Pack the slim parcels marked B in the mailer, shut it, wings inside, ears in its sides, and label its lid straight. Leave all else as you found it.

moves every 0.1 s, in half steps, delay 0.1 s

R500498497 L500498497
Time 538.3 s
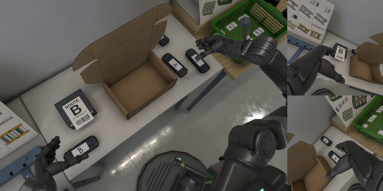C569 R562657362416555497524542588096t515488623i521606624m504606625r487607622l472604602e656657305 L451648267552557564585469458096t515512623i521394624m504394625r487393622l472396602e455672172

R500492497 L500492497
R500480497e491512508 L501480498e506482500
R501466498502500501500e484510516 L503464497502500501500e510466498
R503452497e483502517 L503450497e514452496
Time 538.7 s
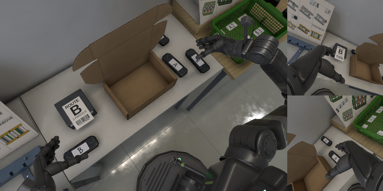C569 R562654362416555497524542588096t515488623i521606624m504606625r487607622l472604602e655658306 L451646267552557564585470458096t515512623i521394624m504394625r487393622l472396602e455670172

R503444497e482488521 L501444496e511446499
R500440497e484480523 L500442497e513444500
R498450499e487474515 L498452499e514448499
R498454499e491472511 L498456499e514450496
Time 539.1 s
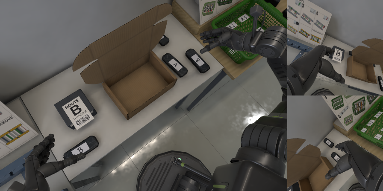C569 R563644362416554497524542588096t515488623i521606624m504606625r487607622l472604602e651657310 L452635267552557564585470457096t515512623i521394624m504394625r487393622l472396602e457660172

R497452497e491470511 L498454499e513450497
R497452497e489470509 L498454499e513452497
R498456499e492470506 L498458499e513454497
R498456499e489470507 L497458497e511454499
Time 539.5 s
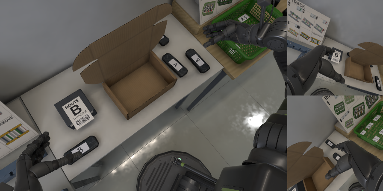C569 R562635362416554497524542588096t515488623i521606624m504606625r487607622l472604602e649651312 L452626267552557564585470457096t515512623i521394624m504394625r487393622l472396602e460650172

R498456499e489472507 L497460497e511456499
R498456499e486474507 L498458499e510454501
R498458499e484476507 L498460499e510456501
R498462499e479480506 L498462499e510458501
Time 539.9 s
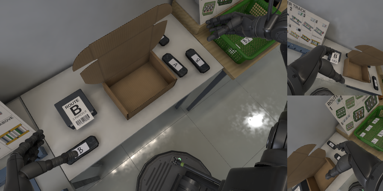C569 R562626362416554497524542588096t515488623i521606624m504606625r487607622l472604602e647645313 L452618267552557564585470457096t515512623i521394624m504394625r487393622l472396602e462641171

R497470500e479486500 L497472500e513466497
R497484500498500499500e477500499 L496488499498500499500e510482501
R497494497e483506501
hold
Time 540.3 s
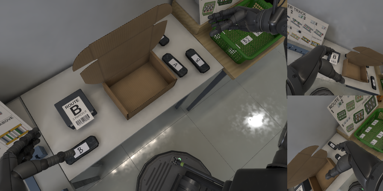C569 R562622362416555497524542587096t515488623i521606624m504606625r487607622l472604602e643642313 L451614267552557563585470457096t515512623i521394624m504394625r487393622l472396602e464634171

hold
hold
hold
hold
R498498499 Li501500500r500505501
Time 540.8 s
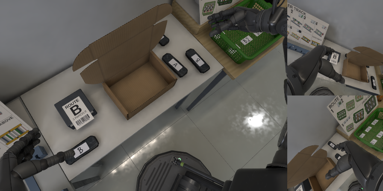C569 R562622362416555497524542587096t515488623i521606624m504606625r487607622l472604602e642643314 L451614267552557563585469458096t515512623i521394624m504394625r487393622l472396602e464634171

Lm501500500r500528499l501515506
Li502500500m502500500r501559478l505546502
Lr502557452l507562477
Lr503531449l505545453
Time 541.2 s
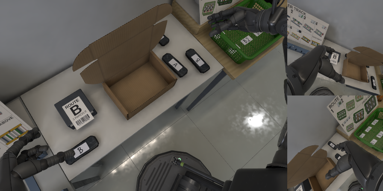C569 R562622362416555497524542587096t515488623i521606624m504606625r487607622l472604602e642643314 L451614267552557563585469458096t515512623i523395624m505394625r487443609l475431608e464634171

Lr501507469l502516461
Ll500500480
Ll500499495
Ll501499497
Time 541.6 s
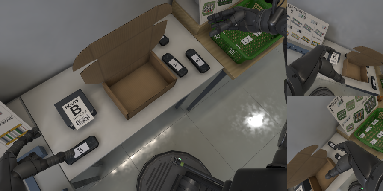C569 R562622362416555497524542587096t515488623i521606624m504606625r487607622l472604602e642643314 L451614267552557563585469458096t515512623i523394624m506394625r490460567l478461562e464634171

Ri501500500r500495501 Ll501500498
Rm501500500r500472499l501485506 Ll501500499
Ri502500500m502500500r501440477l505454502
Rr502443452l507438477
Rr506470449l506455454
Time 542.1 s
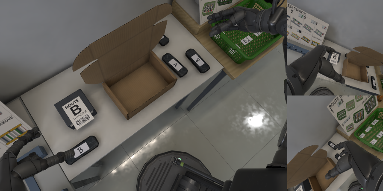C569 R562622362416555497524542587096t515488623i522605624m505606625r485570618l473583609e642643314 L451614267552557563585469458096t515512623i523394624m506394625r490460567l479461560e464634171

Rr502493473l504484459
Rr500500493
Rr500500496l501500495
R495500493503496500500t500504501i500493501m500496500l501501498 L501504490500500503500t500496501i500507501m500504500
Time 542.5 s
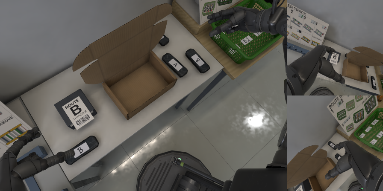C569 R562622362416555497524542587096t515488623i523606624m506606625r491539570l478538562e642643314 L451614267552557563585469458096t515512623i523394624m506394625r490460567l479461560e464634171

R486506486507490498500t500510501i500487501m500490500 L500520472499502507500t500490501i500513501m500510500
R474514475510482498500t500508501i501493500m500488500 L501538449497502513500t500492501i500507500m500512500
R463522466514474496500t500506500i501496500m500495500 L502554429495504519500t500494500i501504500m500505500
R455528460517466496500t500505500i500498500m500495500 L504564414494504523500t500495500i501502500m500504500
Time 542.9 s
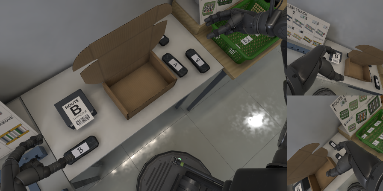C569 R560624360417556494519539590084t515496624i523594625m506597625r491540566l479539560e642644313 L451617263550560562586473457085t515504624i523406625m506403625r490460567l479461560e465637166

R454530456517464496500t500508501i500495501l500500499 L505568410495506525500t500493501i500505501m500503500r500499499l500500499
R452530457517464496500t500502500i500499500m500499500l500499500 L505570410495506525500t500498500i500501500m500501500l501500500
R452528457518466497500m501499500 L505568413494506523500m500501500l501500500
R451530459518466497500 L505570410492506525500l500500501
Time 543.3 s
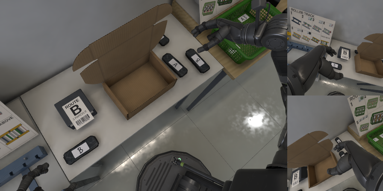C569 R551630351422560481498528596074t515503625i524591626m506593625r491540566l479539559e642647310 L452631245541570559588486455075t515498625i524409626m506407625r490460566l479461559e472643146

R451530456517464496500 L505570410492506525500
R451530456517464496500l500501500 L505572410492506525500
R452528457517466496500e501492508 L504568414494504523500
R451528459518466497500 L503562422495504522500
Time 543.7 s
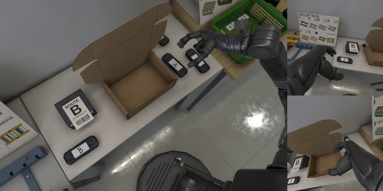C569 R542636342430565470475517595076t515501624i524593625m507592625r491540566l479539560e641648310 L453646227530579553588499452077t515499624i524407625m506407625r490460566l479461560e485644124

R451530459517464496500 L502550439496504517500
R449530458517464496500 L501534459495502512500
R450530460517466496500 L500518482498502506500
R450530460518466497500
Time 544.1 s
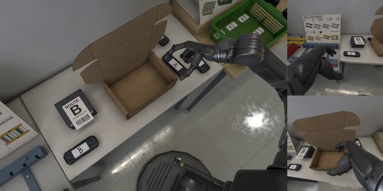C569 R533642333440571462453507588076t515501624i524593625m507592625r491540566l479539560e640646313 L454656214521584550586509450077t515499624i524407625m506407625r490459566l479461560e497639109

R451530459518466497500
R449530458517466496500
R449530458517466496500
R451530459517466496500
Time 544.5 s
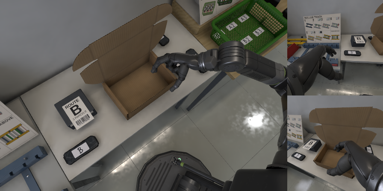C569 R523649325451577458433498575076t515501624i524593625m507592625r491540566l479539560e636642319 L454657214520584550586509450077t515499624i524407625m506407625r490459566l479461560e498638108

R454528459517466496500
R456524463515470497500
R463520469513476497500
R475512479507484498500
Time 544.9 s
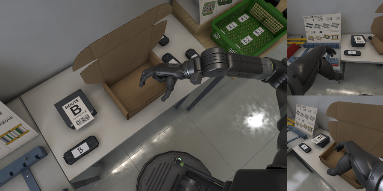C569 R515655316463583458418493557076t515501624i524593625m507592625r491540566l479539560e628639327 L454657214520584550586509450077t515499624i524407625m506407625r490459566l479461560e497638108

R488506490503492500500
L500498500
hold
R499498502500500500500
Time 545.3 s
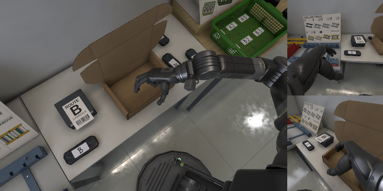C569 R512657314467585458414491550076t515501624i524593625m507592625r491540566l479539560e624640328 L454657214520584550586509450077t515499624i524407625m506407625r490459566l479461560e497638108

hold
hold
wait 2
B501499497
B504493487
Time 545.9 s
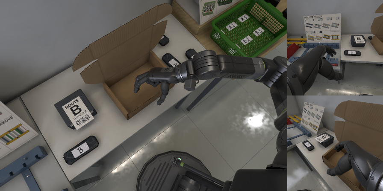C569 R512657314467585458414491550076t515501624i524593625m507592625r491540566l479539560e624640328 L454657214520584550586509450077t515499624i524407625m506407625r490459566l479461560e498638108

B509484471
B513475454
R501504511 B517468441
B520462432
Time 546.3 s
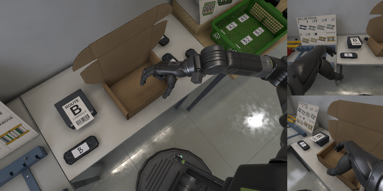C569 R519657323464585461418491556076t515501624i524593625m507592625r491540566l479539560e633640330 L454657228524584549582509444077t515499624i524407625m506407625r490459566l479461560e490638120

B521460428
B520461429
B518465436
B515471447
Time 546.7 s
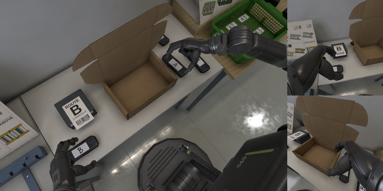C569 R544657350457585468431491571076t515501624i524593625m507592625r491540566l479539560e656640333 L461657270533584542569509428077t515499624i524407625m506407625r490459566l479461560e475638156

B510480462
B506489479
hold
hold
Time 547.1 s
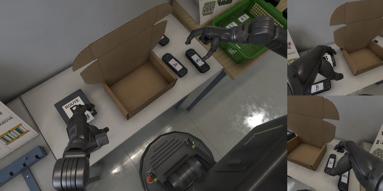C569 R561657363453584473439491579076t515501624i524593625m507592625r491540566l479539560e670640333 L469657293538585538560509421077t515499624i524407625m506407625r490459566l479461560e469638177

hold
hold
hold
hold
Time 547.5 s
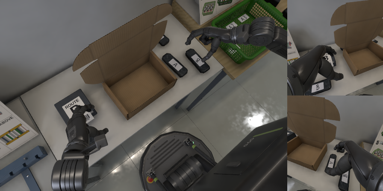C569 R560657362454585474439491579076t515501624i524593625m507592625r491540566l479539560e670640333 L468657291538584538560509421077t515499624i524407625m506407625r490459566l479461560e469638177

hold
hold
hold
E510503
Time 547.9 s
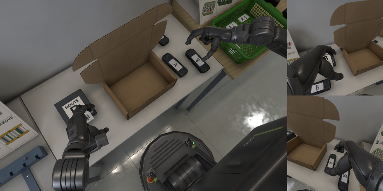C569 R560657362454585474439491579076t515501624i524593625m507592625r491540566l479539560e670640333 L469657292538584538560509421077t515499624i524407625m506407625r490459566l479461560e469638177

E533508
E561515
E576519
E569517
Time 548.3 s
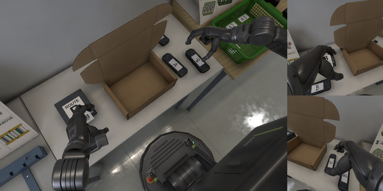C569 R560657362454585474439491579076t515501624i524593625m507592625r491540566l479539560e670640333 L469657292538584538560509421077t515499624i524407625m506407625r490459566l479461560e469638177

hold
hold
hold
hold
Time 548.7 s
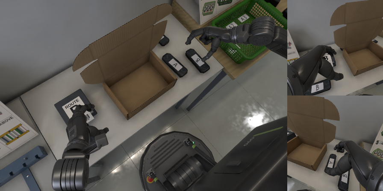C569 R560657362454585474439491579076t515501624i524593625m507592625r491540566l479539560e670640333 L469657292538584538560509421077t515499624i524407625m506407625r490459566l479461560e469638177

hold
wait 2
R502506504504492498500t500501500i500499500 L492508491506500492500t500499500i500501500
R507512508510484497500 L485518484511502483500
R510518510514476495500 L477528475517502475500
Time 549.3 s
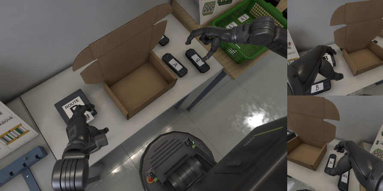C569 R560657362454585474438491578076t515501624i524592625m507592625r491540566l479539560e670640333 L468657291539583539560509421076t515499624i524408625m506407625r490459566l479461560e470638176

R512522511515472496500 L473532469522500471500
R512524514518468496500 L461550455518500473500e551526463
R512526514519466495500 L452566441512500481500
R512526514519466495500 L450574437498502499500
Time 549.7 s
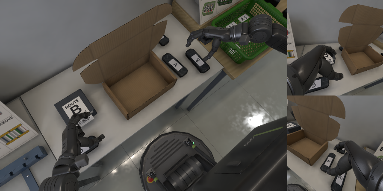C569 R563662364462589475424485564075t515502624i524592625m507592625r491540566l479539560e672635334 L464664285553570548561508421076t515498624i524408625m506407625r490459566l479461560e477640168

R512528514519468495500 L456574439485502514500
R513528512519468495500 L465566453476502525500
R512526511519466495500 L473558467474502528500
R512526511519466495500 L479544484478502526500
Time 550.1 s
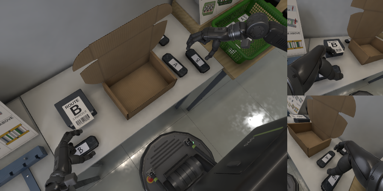C569 R566667367470593480412481543075t515502624i524592625m507592625r491540566l479539560e672634335 L455678273550575543560506421076t515498624i524408625m506407625r490459566l479461560e482641164

R510528513519466495500 L485532494483502519500
R510530513519466495500 L493518500490500513500
R512530511519466495500 L497506500
R513528510521466496500
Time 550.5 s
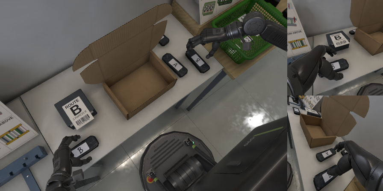C569 R568673369478596486404480518075t515502624i524592625m507592625r491540566l479539560e670636336 L451686270539586533559505419076t515498624i524408625m506407625r490459566l479461560e480638164

R511528508519468495500
R508530509519468495500 L499500502
R510530510519468495500 L499500502
R510530510519468495500
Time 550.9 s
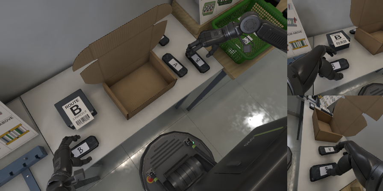C569 R571679371483598495402483494075t515502624i524592625m507592625r491540566l479539560e667638337 L451686270538586533559505419076t515498624i524408625m506407625r490459566l479461560e480638164

R508526509516470495500
R506524505514474495500
R506518505510480497500
R503510502506490499500
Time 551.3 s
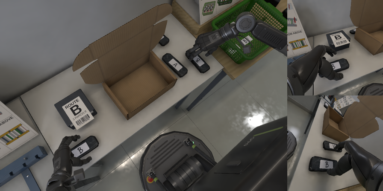C569 R573685373486599504405488472075t515502624i524592625m507592625r491540566l479539560e665640338 L451686270538586533559505419076t515498624i524408625m506407625r490459566l479461560e480638164

hold
hold
hold
L498516506494502505500
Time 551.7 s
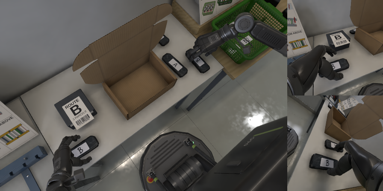C569 R573686373486599505406489467075t515502624i524592625m507592625r491540566l479539560e664640338 L451686270538586533559505419076t515498624i524408625m506407625r490459566l479461560e480638164

L496532512488502513500
L496540515486502515500
L498540513489502514500
L500538510493502510500
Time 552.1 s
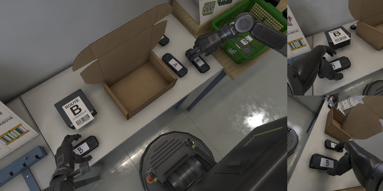C569 R573686373487599505406489467075t515502624i524592625m507592625r491540566l479539560e664640338 L450692272532591526558503418076t515498624i524408625m506407625r490459566l479461560e478639167

L501532506
L500518503
L500508500
hold
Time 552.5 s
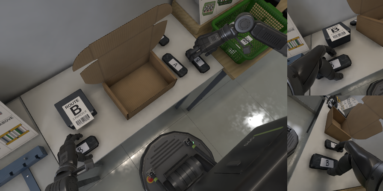C569 R573686373487599505406489467075t515502624i524592625m507592625r491540566l479539560e664640338 L450697273529593525557504418075t515498624i524408625m506408625r490459566l479461560e479643169

Lt500497500i500503500m500503500
Lt499491500i500509500m500509500
Lt499487500i500512500m500512500
Lt499487500i500512500m500512500
Lt499490500i500505500m500510500
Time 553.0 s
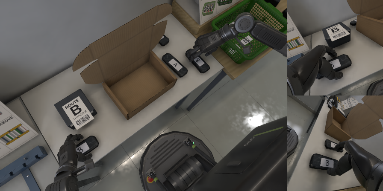C569 R573686373487599505406489467075t515502624i524592625m507592625r491540566l479539560e664640338 L450697273529593525557504418062t516492624i524417625m507414625r490459566l479461560e479643169

Lt499502500i499500500m500505501
Lm499504501
Lt500485498i499509499m499506499r500500499l500500498
Lt502467493i499517497m499514496r500500497l501500497
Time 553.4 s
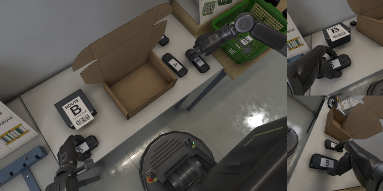C569 R573686373486599505406489467075t515502624i524592625m507592625r491540566l479539560e664640338 L450697273529593525557504418054t515489624i523420625m507422625r490459566l478461560e479643169

L501506498t504455486i499523495m499521493
L501504498t504460488i498522495m499519494r500500497l501499497
L508494496t503462489r500500497
L518480496t502467492i498519497m499516496l501500498
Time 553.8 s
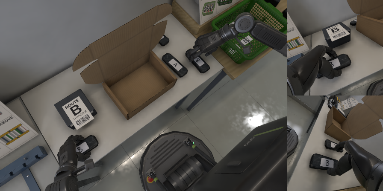C569 R573686373486599505406489467075t515502624i524592625m507592625r491540566l479539560e664640338 L450697273529593524557504418048t515485624i523422625m507422625r490460562l479460556e479643169

L531468499500500500500t502473494i499516497m499513497r500500497l500500498
L539464502t502478496i500513498m500510498l500500498
L538468506t502483498i500511499m500508499r500499497l500500498
L528474509500502500500t501487498i500509499m500507499l500499498
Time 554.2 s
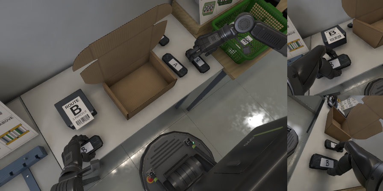C569 R573686373487599505406489467075t515502624i524592625m507592625r491540566l479539560e664640338 L456692272529593524557504418049t515486624i524422625m507422625r490460559l479460554e480641167

L514484508t501488499i499508499r500499498l500499498
Lt501486499i499508499r500499498
Lt502481497i499511498m499509498r500499499l500499499
Lt502476496i499512498m499510497r500498499
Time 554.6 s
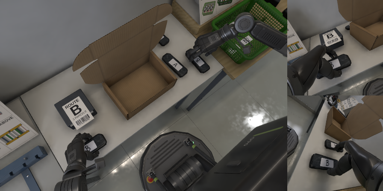C569 R573686373487599505406489467075t515502624i524592625m507592625r491540566l479539560e664640338 L459689273529593524556504417050t515488625i523423625m507423625r490458556l478459551e480641166

Lt503475495i499513498m499511497
L508490509
L521476521
L540460540500502500500
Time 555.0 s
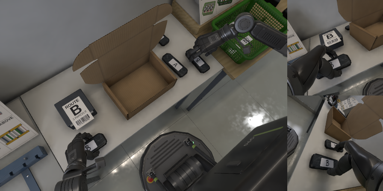C569 R573686373487599505406489467075t515502624i524592625m507592625r491540566l479539560e664640338 L460688274529593524556504417049t515487624i523423625m506423625r490457556l478458551e480641167

L551448559500504500500t501477496m500510497
L555442570
L556440578500504500500t501478497i499512498m500509498
L561448582500504500500
